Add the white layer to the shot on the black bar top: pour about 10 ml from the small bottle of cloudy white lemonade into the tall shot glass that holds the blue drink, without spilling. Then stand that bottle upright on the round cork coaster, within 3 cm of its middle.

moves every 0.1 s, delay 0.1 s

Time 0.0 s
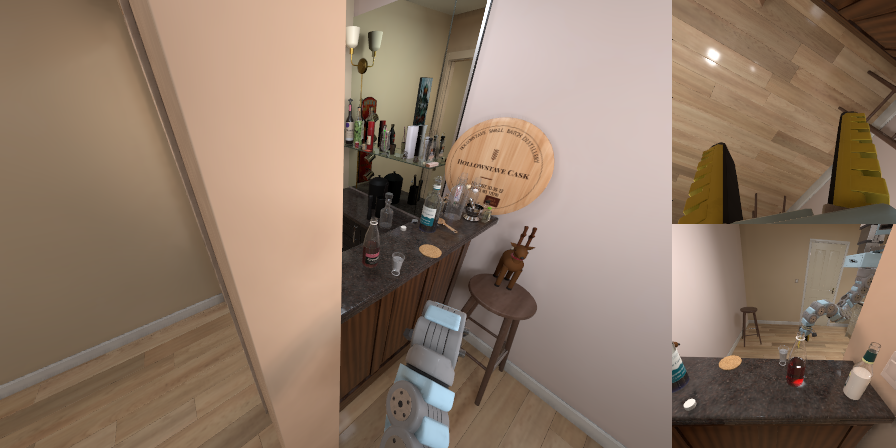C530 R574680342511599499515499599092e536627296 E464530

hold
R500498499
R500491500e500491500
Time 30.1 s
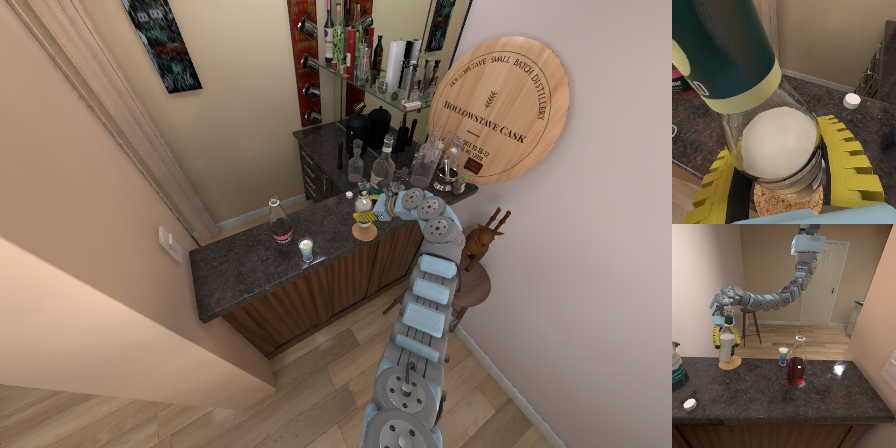C549 R526645393433555549550485585058e559624306 E471549

R506508500493508507500e501505494
R502509500494505505500e499503497
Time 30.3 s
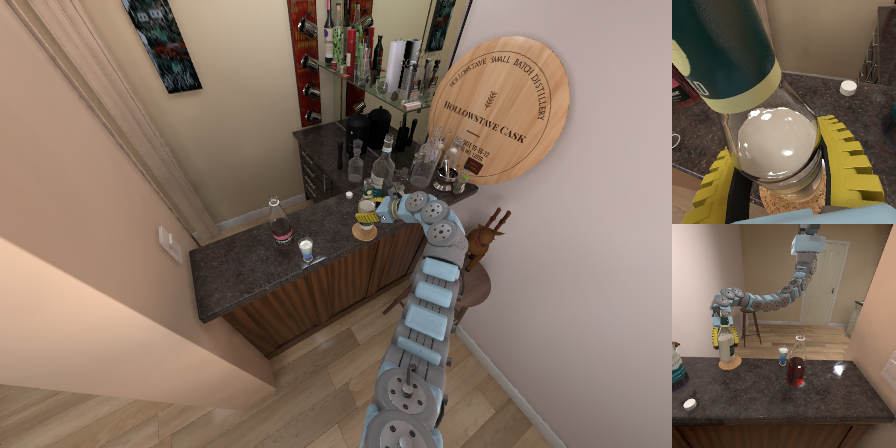C549 R528647393433553551557493582058e559625305 E471549

R501511500496504503500e498505497
R501511499
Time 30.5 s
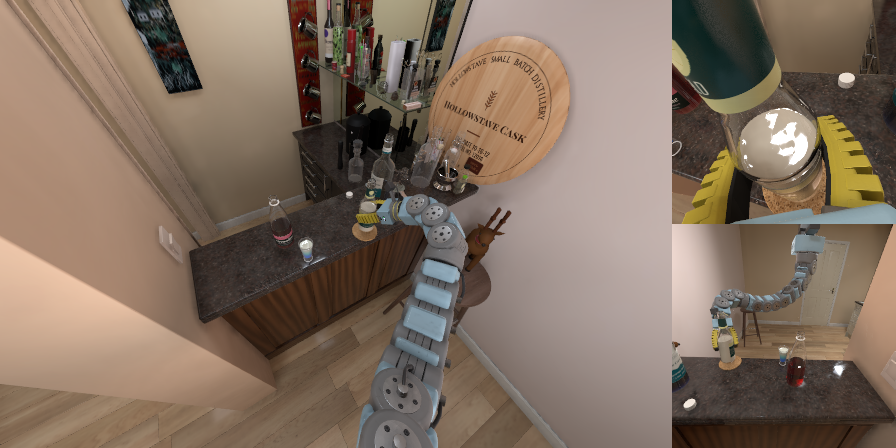C549 R528649393433553551560499580058e559626305 E471549

R499508499
R501503500
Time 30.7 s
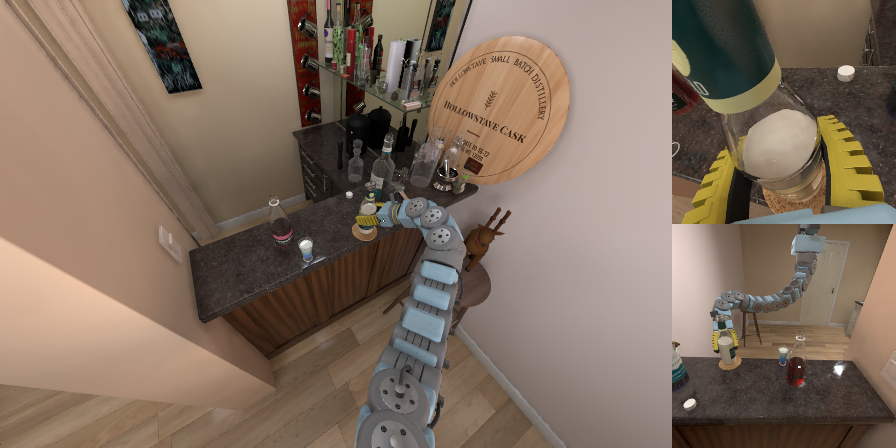C549 R528651392433553552561500579058e559627304 E471549

hold
hold
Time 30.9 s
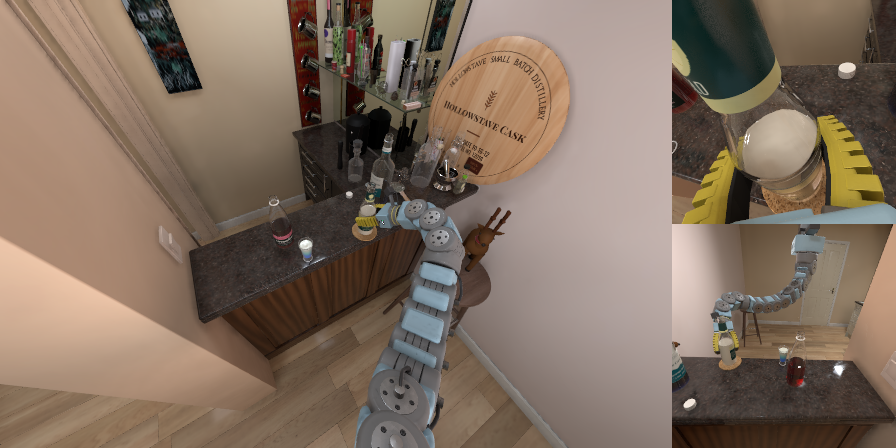C549 R528652392433553552561500579058e559628304 E471549

R500499500
hold
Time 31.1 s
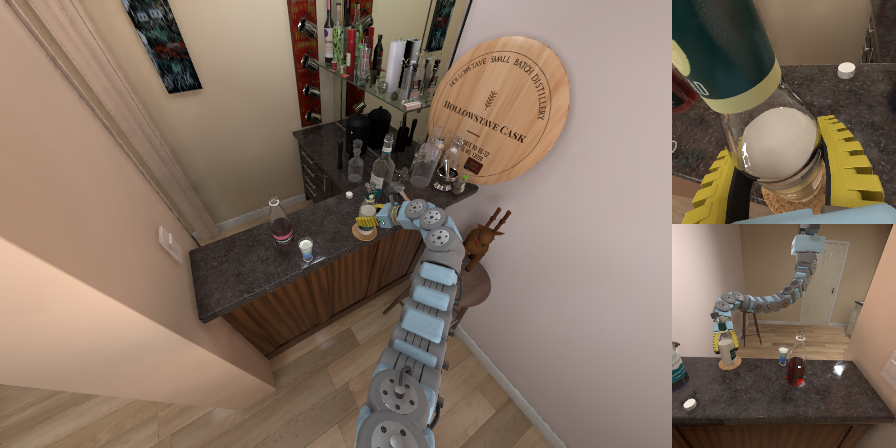C549 R528652392433553552561499579058e559628304 E471549

hold
hold
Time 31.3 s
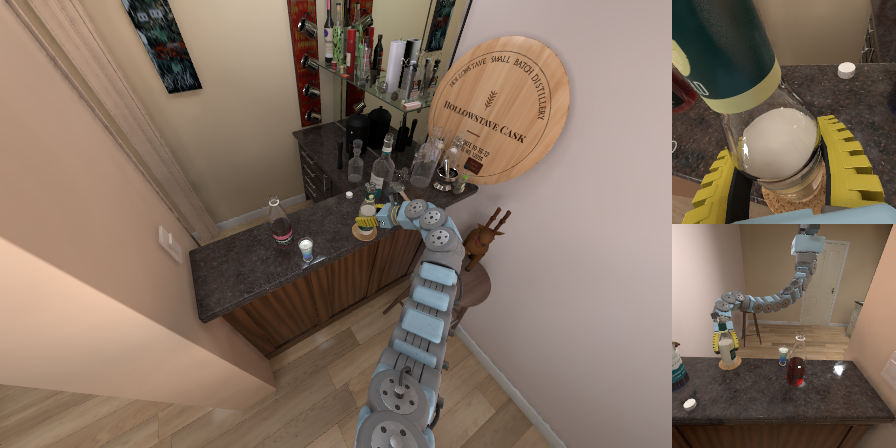C549 R528652392433553552561499579058e559628304 E471549

hold
hold
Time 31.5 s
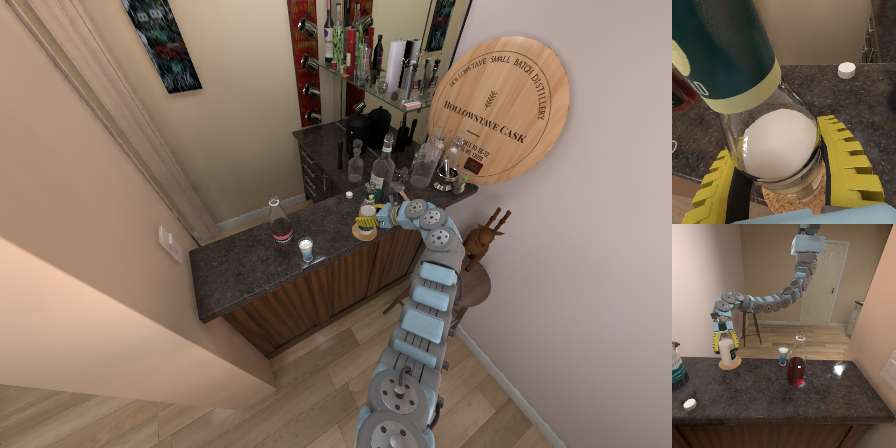C549 R528652392433553552561499579058e559628304 E471549

hold
hold
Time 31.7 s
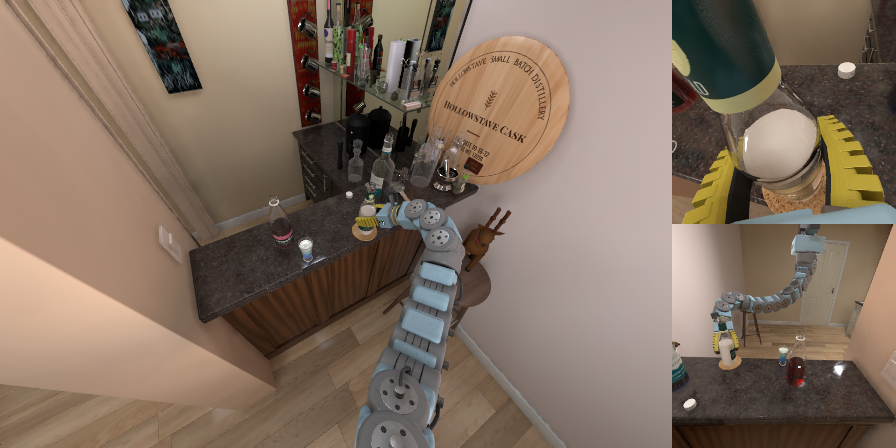C549 R528652392433553552561499579058e559628304 E471549

R500500501500500501533
hold
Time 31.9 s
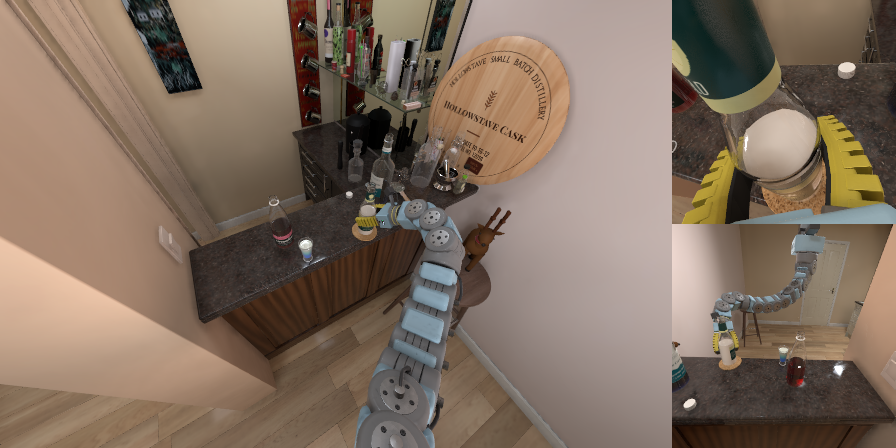C549 R528652392433553552561500579058e559628304 E471549

R500500500
hold
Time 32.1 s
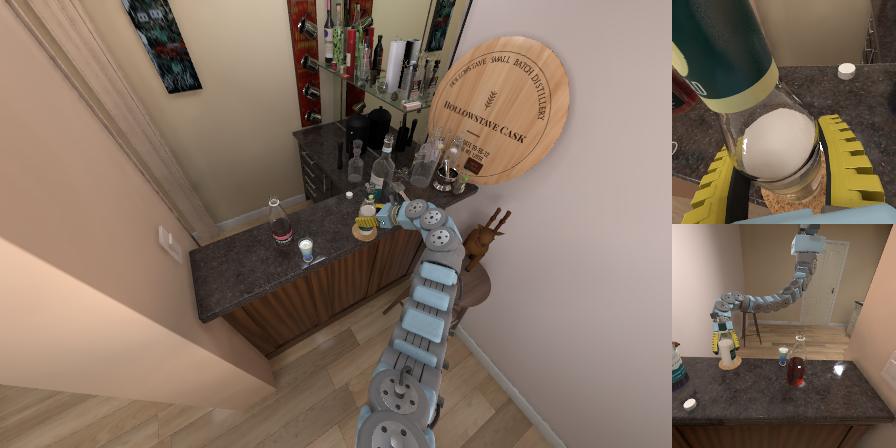C549 R528652393432553552561500579081e559628304 E471549

hold
hold
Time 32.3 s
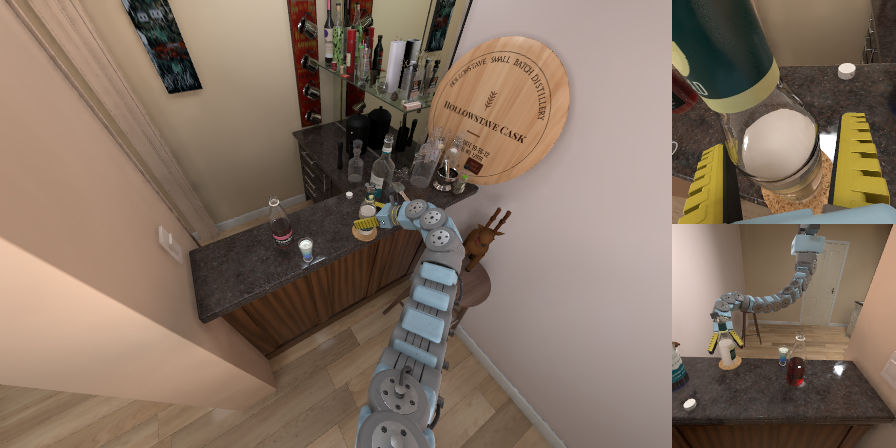C549 R528652393432553552561500579092e559628304 E471549

R501499499
R506495495
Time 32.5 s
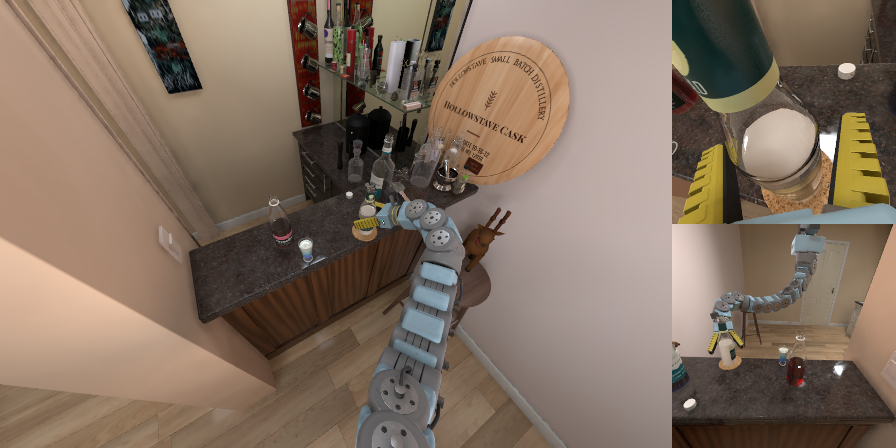C549 R528652392432553552561500579092e559628304 E471549

R513490490
R522484484
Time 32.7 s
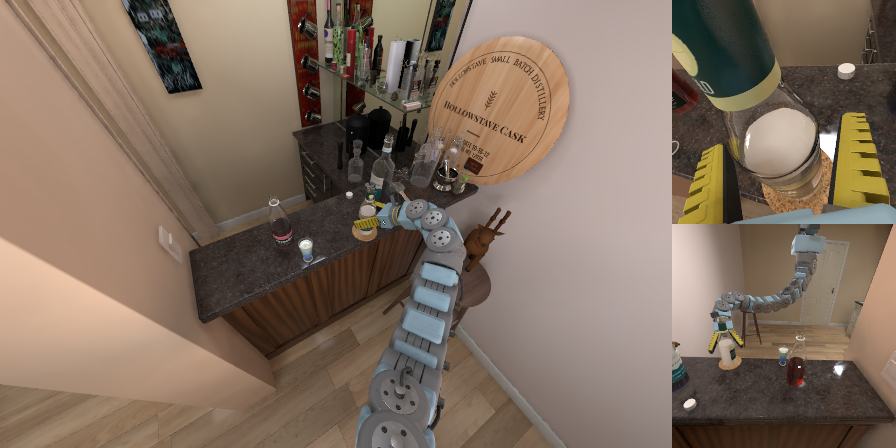C549 R530651391433553552561500579092e561628302 E471549

R527478480
R529476479
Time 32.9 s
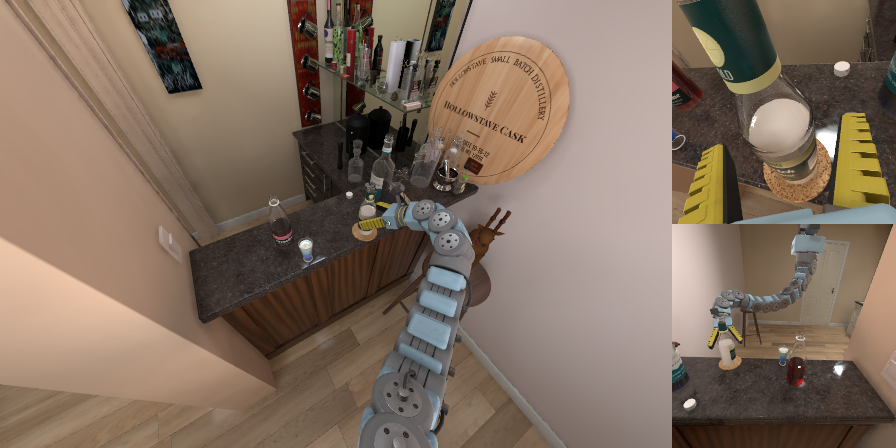C549 R535647387433553552561500579092e566627298 E471549

R527478480
R521483484
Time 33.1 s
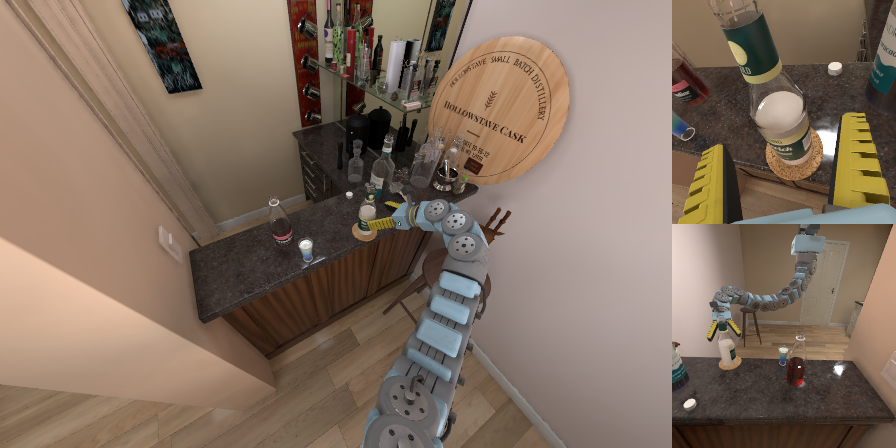C549 R541642382433553552561500579092e572625295 E471549

R514487491500499500500
R506493496
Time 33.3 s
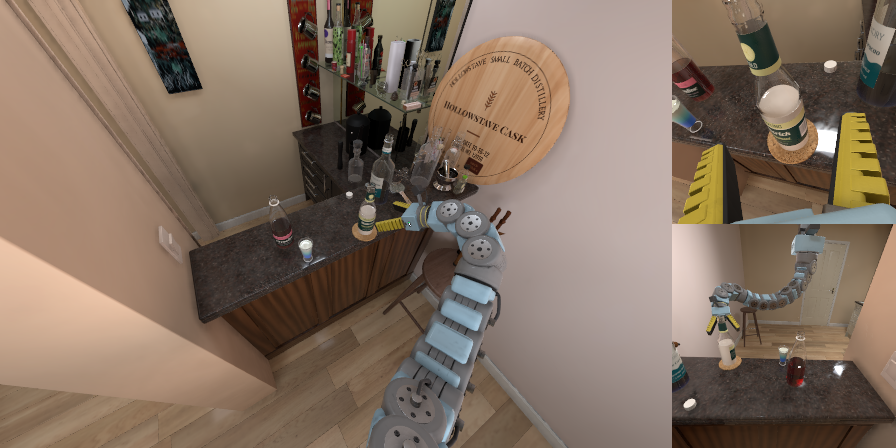C549 R546639379433553552561500579092e574624293 E471549

hold
hold
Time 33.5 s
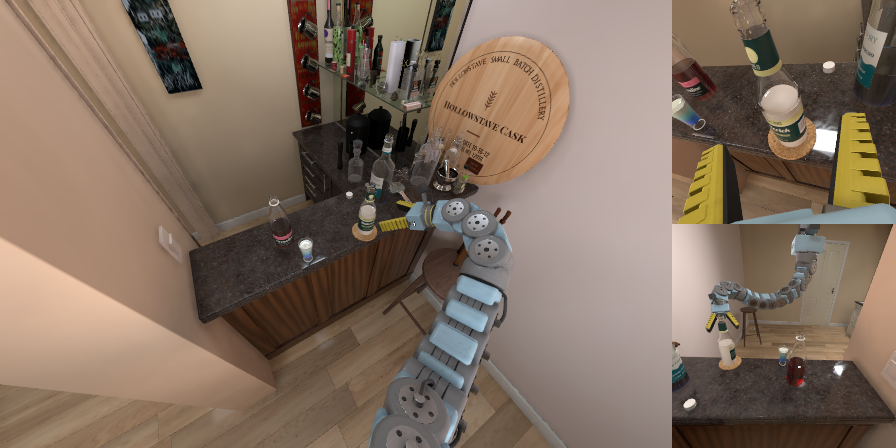C549 R547638378433553552561500579092e575623293 E471549

hold
hold
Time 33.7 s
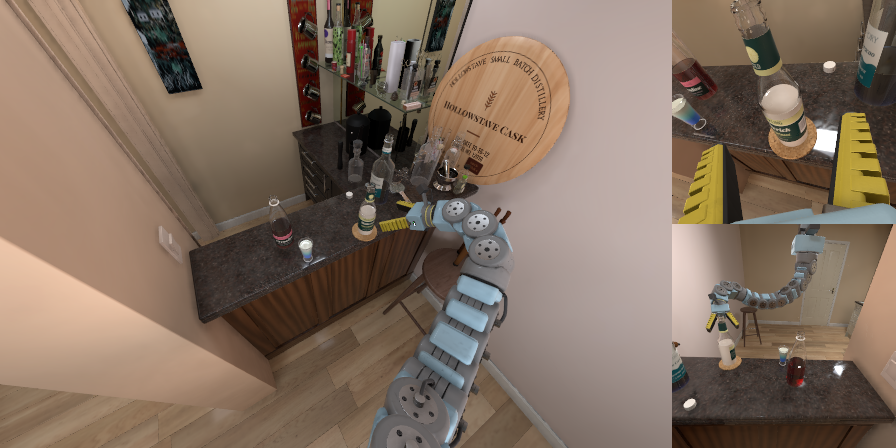C549 R547638378433553552561500579092e575623293 E471549

hold
hold
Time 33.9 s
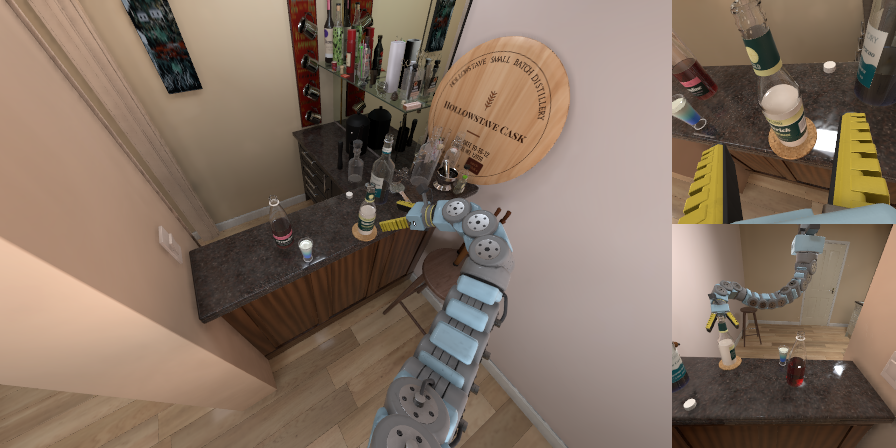C549 R547638378433553552561500579092e575623294 E471549

hold
hold
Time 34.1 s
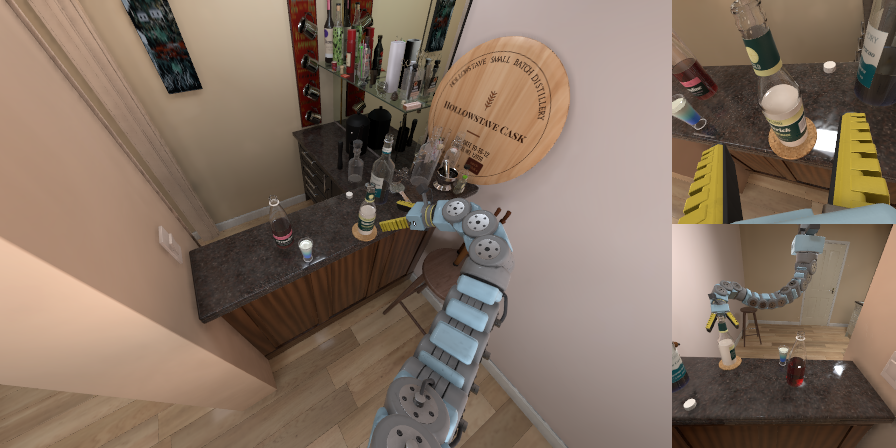C549 R547638378433553551561500579092e575623294 E471549

hold
hold
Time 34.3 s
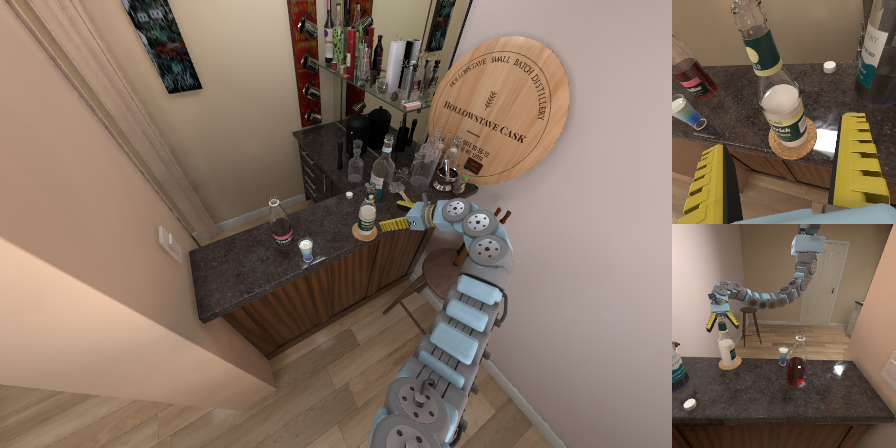C549 R547638378433553551561500580092e575623294 E471549

hold
hold
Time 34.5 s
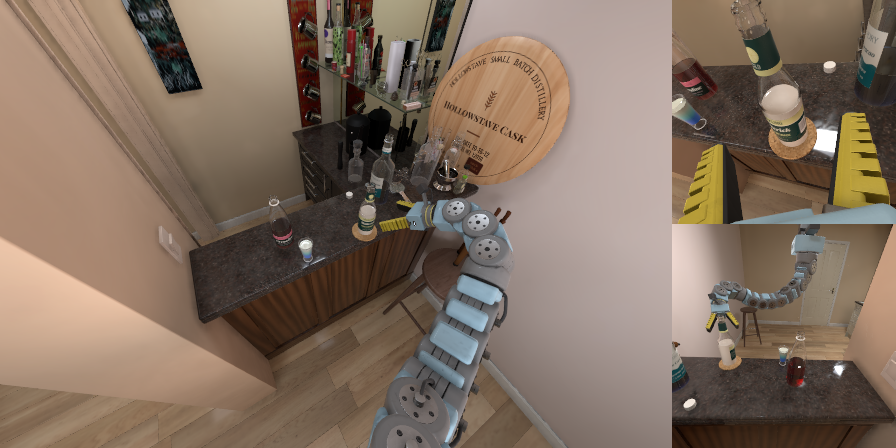C549 R547638378433553551561500580092e575623294 E471549

hold
hold
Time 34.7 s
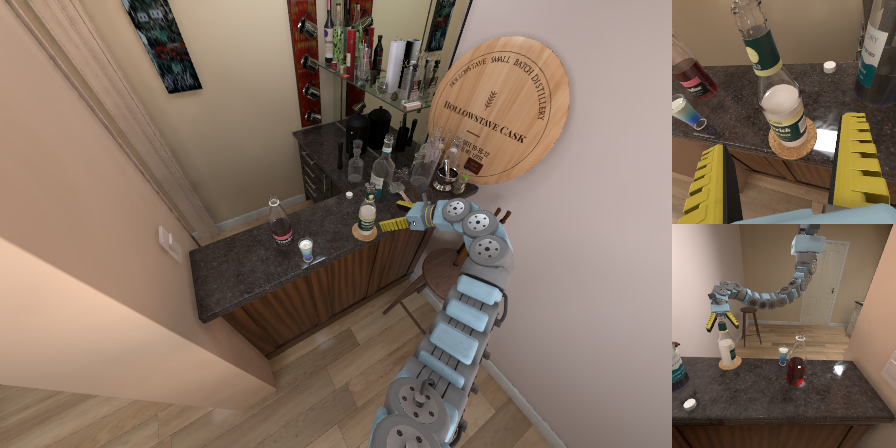C549 R547638378433553551561500580092e575623294 E471549

hold
hold
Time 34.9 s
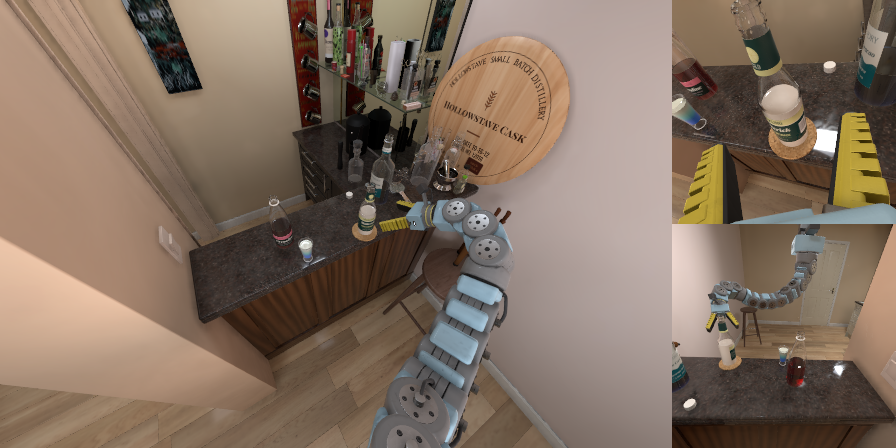C549 R547638378433553551561500580092e575623294 E471549

done
